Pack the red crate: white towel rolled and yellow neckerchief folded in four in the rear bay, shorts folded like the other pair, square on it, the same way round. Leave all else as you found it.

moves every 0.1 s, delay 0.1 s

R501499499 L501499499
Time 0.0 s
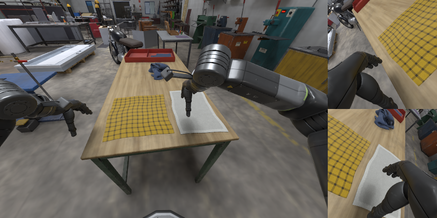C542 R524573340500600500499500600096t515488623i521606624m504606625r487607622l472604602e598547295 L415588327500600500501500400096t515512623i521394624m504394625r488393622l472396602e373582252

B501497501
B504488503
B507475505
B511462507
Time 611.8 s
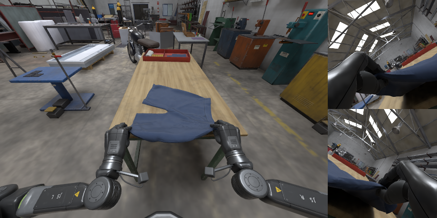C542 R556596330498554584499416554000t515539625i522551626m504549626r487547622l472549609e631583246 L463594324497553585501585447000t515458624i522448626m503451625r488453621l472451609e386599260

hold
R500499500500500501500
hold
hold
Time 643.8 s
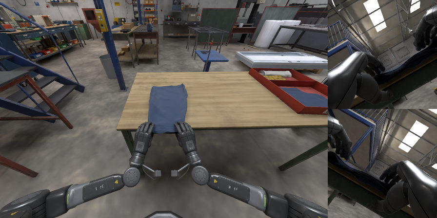C542 R518619342471535589490406534049t515515624i521578625m504579625r487579621l473581609e605613257 L485619341523535591492594466049t515485625i521422625m504421625r488421622l472418610e399613259

R500499500t500504500i500496500m500495500r500495500l500496500 Lt500496500i500505500m500505500r500505500l500504500
Rt500503500i500496500m500495500r500495500l500496500 L500498500t500496500i500505500m500505500r500505500l500504500
Rt500503500i500496500m500495500r500495500l500496500 Lt500495500i500505500m500505500r500505500l500504500
R500498499t500503500i500496500m500495500r500495500l500496500 Lt500495500i500505500m500505500r500505500l500504500
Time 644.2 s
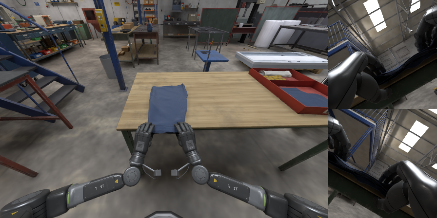C542 R518619342471535589490406534037t515520624i521572625m504572625r487572622l472576609e605613257 L485619341523535591492594466037t515480625i521429625m504428625r488428622l472424610e399613259

Rt500504500i500496500m500495500r500495500l500495500 L500498499t500495500i500505500m500505500r500505500l500504500
R500498499t500504500i500496500m500495500r500495500l500495500 Lt499495500i500505500m500505500r500505500l500505500
Rt500504500i500496500m500495500r500495500l500495500 Lt499495500i500505500m500506500r500505500l500505500
R500498499t500504500i500496500m500495500r500495500l500495500 L500499498t500494500i500505500m500506500r500505500l500506500
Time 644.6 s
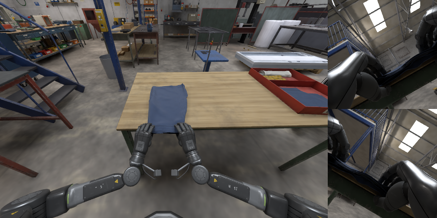C542 R518619342471535589490406534027t515524624i521567625m504566625r487566622l472570609e605613257 L485619341523535591492594466025t515474625i521435625m504434626r488434622l472429610e399613259

Rt500504500i500496500m500495500r500495500l500495500 Lt500494500i500505500m500506500r500505500l501506500
Rt500504500i500496500m500495500r500495500l500494500 L500499498t500494500i500506500m500506500r500505500l501506500
R500499498t500504500i500496500m500495500r500495500l500494500 Lt500494500i500506500m500507499r500506500l500506500
Rt500504500i500496500m500494499r500494500l500494500 L500499499t500494500i500507500m500508499r500506500l500506500
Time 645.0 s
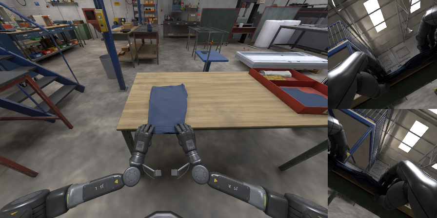C542 R518618342471535589490406534019t515528624i521563625m504561626r487561622l472564609e605613257 L485618341523535591492594466014t515468625i521440626m504439626r488439622l472436610e399613259

Rt500504500i500495500m500493499r501494500l500494500 Lt500494499i500508499m500508498r500506499l500506500
R500499499t500505500i500495500m500493499r501493499l500494500 L500500499t500493499i500510498m500509498r500507499l500506500
Rt500505500i500495500m500495499r500493499l501494500 Lt500492499i500505498m500504498r500507499l500506500
Rt500505500i500494500m501498499r500493499l501494500 L500501499t501488497i499510497m501507497r500507499l500507499
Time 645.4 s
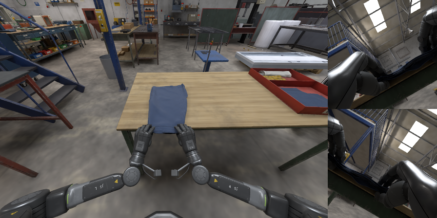C542 R518618342471535589490406534009t515533624i521558626m503557627r487555623l472555610e605613257 L485618341523534591492594467005t515464625i522444627m504443628r487446622l472445610e399613260

Rt500506500i500493500r500494499 Lt503471487i498519492m501512494
Rt500507499i500492498r501497499 Lt505459477i497527488m501516492
Rt500508499 Lt506457474i495529486m501517491
Rt500513496i499490497m500495498r501495498
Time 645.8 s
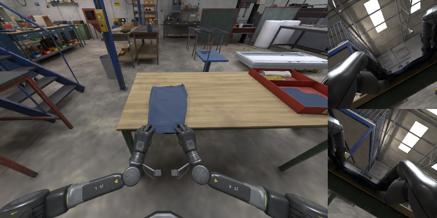C542 R518618342471535589490406533006t516535626i521554627m504557626r486552623l473549610e605613258 L485617341523534591493594467002t516460625i524445627m504444627r487450622l472451609e399613260

Rt502529488i498482493m500490496r501494497 Lm501517491
Rt505543477i497474487m500486493r502492496
Rt506544474i496471486m501486493r502492496
Rr501494497
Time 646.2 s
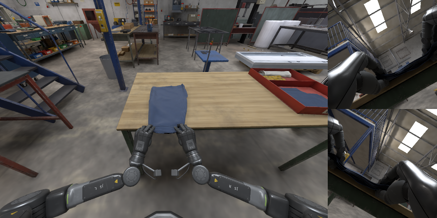C542 R518617342471535589490406533002t516538625i522554627m503555626r487550622l473549610e605613258 L485617341523534591493594467001t516460625i523444627m509444627r487452621l472451609e399613260

hold
hold
R499502500t505543474m500486493e500498503 L500501500498500500500
R500495502495500500500 L500495501495500500500
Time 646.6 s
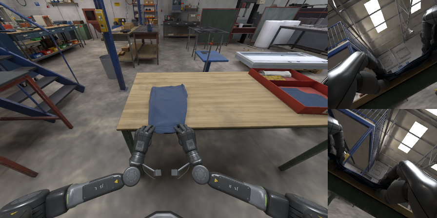C542 R518617342471534589490406533001t516538625i522554627m505555626r487549621l473549610e605613258 L485617341523534591493594467001t516460625i523444627m509444627r487452621l472451609e399613260

R500487503491500500500i495470485 L500487502491500500500e495492506
R500481504490500500500 L500481503490500500500e494489509
R500476504490500500500t505544474r501497499 L499475504489500500500
R500469508487501500500 L499469508486500500500
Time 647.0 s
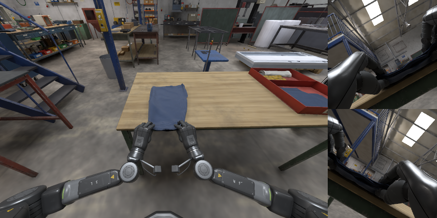C542 R518612343471544585490410543000t516538625i522554627m504554626r488545620l473549610e607610259 L485613342523544587493590456001t516460625i523444627m509444627r487453621l472451609e398611261

R500462513483501500500e504473529 L499462513483500500500
R499458516480500499500 L499458516481500499500
R499458517479499499500 L499458517480500499500e501464536
R499459516480499499500 L500458516480500500500e503460536
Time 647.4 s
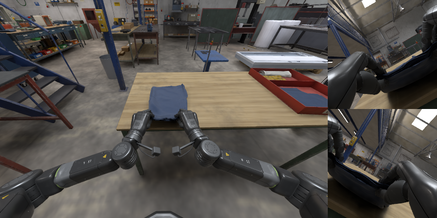C542 R518598348472563572490423563000t516538625i522553627m504554626r489544620l473549610e608601270 L485599347523563574494577436001t516460625i523444627m509444627r487453621l472451609e397602270

R500458516480500499500 L500457516480500500500e506458534
R500456516482500499500 L500456515481500500500e508459530
R499454516483500500500 L500455515483500499500e510460528
R499453516484500500500 L499453516485500499500
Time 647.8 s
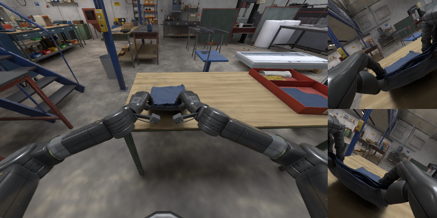C542 R518582355473580554489442581000t516538625i522553627m504553626r489544620l473549610e606584283 L485582353523580555494557418000t516460625i523445627m509444627r487453621l472451609e399586284

R500453516485500500500 L499453517485501499500
R499453516485500499500 L499452517485501500500
R499452516486500499500 L500452516486500500500
R499454511489500500500 L500454511490500500500
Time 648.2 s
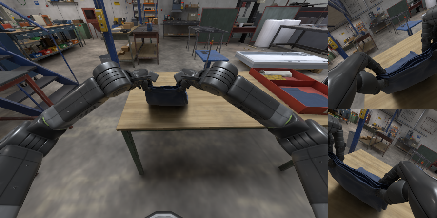C542 R517564361474590535488461591000t516538625i522553626m504553625r489544620l473549610e600568293 L484563360524590537494539408000t516460625i523445627m509444627r487453621l472451609e405570293

R500456506493500500500e485468510 L500457506493500499500
R500457503496500500500e487470507 L500457503495500499500
R500457503497500500500e487470506 L500457503496500500500
R500458503496500500500 L500458503497500500500
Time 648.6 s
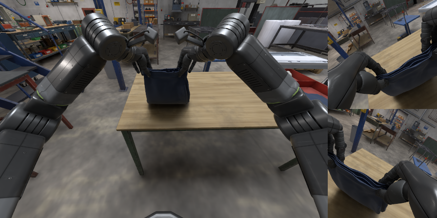C542 R517546364473593526488470595000t516538625i522553626m504553625r489544620l473549610e593554298 L484547363525593527494529405000t515460625i523445627m509444627r487453621l472451609e412557298

R500461504496500500500 L500461503497500500500
R500474502 L499474502498500500500
R500489500 L499489500e503490500
hold
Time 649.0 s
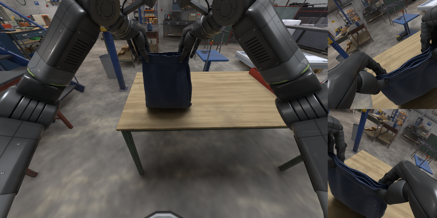C542 R517534365473594522488474596000t516538625i522553626m504553625r489544620l473549610e587544300 L484534364525594523494526404000t515460625i523445627m509444627r487453621l472451609e417546300

R500498499
hold
hold
R500495498 L500495498
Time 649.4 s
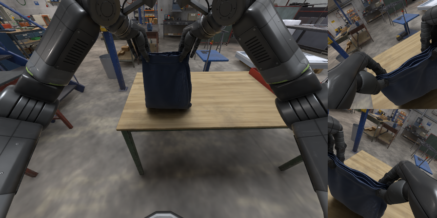C542 R517534365473594522488474596000t516538625i522553626m504553625r489544620l473549610e587544300 L484534364525594524494526404000t515460625i523445627m509444627r487453621l472451609e417546300

R500490497e494497500 L500489497e505496500
R500483497e492493499 L500482497501500500500e508492498
R500477497501500500500e491487497 L500477497e508486496
R501475497e491483496 L499475497e509483495
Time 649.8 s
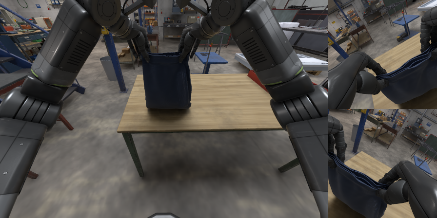C541 R517533367473594522488474596000t516538625i522553626m504553625r489544620l473549610e586546302 L484533365525594525494527404000t515460625i523445627m509444627r487453621l472451609e419548301

R500471498e489479496 L499471498e510478495
R500472499e490477496 L500472499e509477495
R500475499e492479496 L500476500e507479495
R500477499e493480496 L500478499e506481495
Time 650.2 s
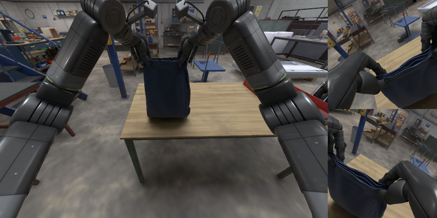C538 R517533372473594523488473596000t516538625i522553626m504553625r489544620l473549610e582548305 L484533371525594524494527404000t515460625i523445627m509444627r487453621l472451609e422549305

R500477499e494479495 L500477499e505480495
R500476499e495478495 L499476499e505479495
R500477499e494479496 L500476499e505478496
R500478499e494480497 L500478499e505480496
